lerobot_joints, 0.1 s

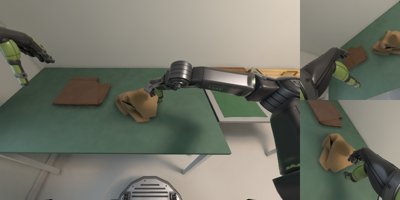R joints 86 33 -85 112 -121 71 -127, 475 -27 908, -1 -1 -100, 87 50 -1, 41, tips 15 20 124, 21 74 125, 4 76 125, -12 77 122, -27 79 109. L joints 0 113 28 116 102 -73 37, 402 341 1114, 0 0 -100, -100 0 0, 96, tips 15 12 123, 21 -106 124, 4 -106 125, -13 -107 122, -28 -104 102. Torso joints 345. Base. Head 0 48. Camera 100 2 1312, 67 0 -74, 0 -100 0
{"right_j1.pos": 85.8, "right_j2.pos": 33.0, "right_j3.pos": -84.7, "right_j4.pos": 112.2, "right_j5.pos": -120.9, "right_j6.pos": 70.7, "right_j7.pos": -126.8, "right_grip.pos": 42, "right_thumb_x.pos": 15.2, "right_thumb_y.pos": 19.6, "right_thumb_z.pos": 124.3, "right_index_x.pos": 20.9, "right_index_y.pos": 74.2, "right_index_z.pos": 125.1, "right_middle_x.pos": 4.1, "right_middle_y.pos": 76.3, "right_middle_z.pos": 125.2, "right_ring_x.pos": -12.4, "right_ring_y.pos": 76.9, "right_ring_z.pos": 121.8, "right_little_x.pos": -27.2, "right_little_y.pos": 78.8, "right_little_z.pos": 108.8, "left_j1.pos": 0.1, "left_j2.pos": 112.8, "left_j3.pos": 28.3, "left_j4.pos": 116.2, "left_j5.pos": 102.0, "left_j6.pos": -72.7, "left_j7.pos": 37.0, "left_grip.pos": 100, "left_thumb_x.pos": 15.0, "left_thumb_y.pos": 12.0, "left_thumb_z.pos": 123.1, "left_index_x.pos": 21.1, "left_index_y.pos": -105.6, "left_index_z.pos": 124.2, "left_middle_x.pos": 4.0, "left_middle_y.pos": -106.2, "left_middle_z.pos": 125.3, "left_ring_x.pos": -12.6, "left_ring_y.pos": -106.9, "left_ring_z.pos": 121.5, "left_little_x.pos": -28.2, "left_little_y.pos": -104.4, "left_little_z.pos": 102.2, "t1.pos": 345.3, "forward.pos": 0.0, "left.pos": 0.0, "turn_left.pos": 0.0, "pan.pos": -0.1, "tilt.pos": 48.1}

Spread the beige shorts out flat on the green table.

{"right_j1.pos": 82.6, "right_j2.pos": 33.4, "right_j3.pos": -86.6, "right_j4.pos": 110.6, "right_j5.pos": -122.5, "right_j6.pos": 65.5, "right_j7.pos": -131.8, "right_grip.pos": 45, "right_thumb_x.pos": 15.2, "right_thumb_y.pos": 17.7, "right_thumb_z.pos": 124.3, "right_index_x.pos": 20.9, "right_index_y.pos": 75.8, "right_index_z.pos": 124.9, "right_middle_x.pos": 4.1, "right_middle_y.pos": 76.3, "right_middle_z.pos": 126.1, "right_ring_x.pos": -12.5, "right_ring_y.pos": 77.5, "right_ring_z.pos": 121.7, "right_little_x.pos": -27.1, "right_little_y.pos": 79.5, "right_little_z.pos": 109.1, "left_j1.pos": 0.1, "left_j2.pos": 112.8, "left_j3.pos": 28.3, "left_j4.pos": 116.3, "left_j5.pos": 102.1, "left_j6.pos": -72.7, "left_j7.pos": 37.0, "left_grip.pos": 100, "left_thumb_x.pos": 15.0, "left_thumb_y.pos": 12.0, "left_thumb_z.pos": 123.1, "left_index_x.pos": 21.1, "left_index_y.pos": -105.6, "left_index_z.pos": 124.2, "left_middle_x.pos": 4.0, "left_middle_y.pos": -106.2, "left_middle_z.pos": 125.3, "left_ring_x.pos": -12.6, "left_ring_y.pos": -106.9, "left_ring_z.pos": 121.5, "left_little_x.pos": -28.2, "left_little_y.pos": -104.4, "left_little_z.pos": 102.2, "t1.pos": 345.3, "forward.pos": 0.0, "left.pos": 0.0, "turn_left.pos": 0.0, "pan.pos": 0.0, "tilt.pos": 48.1}
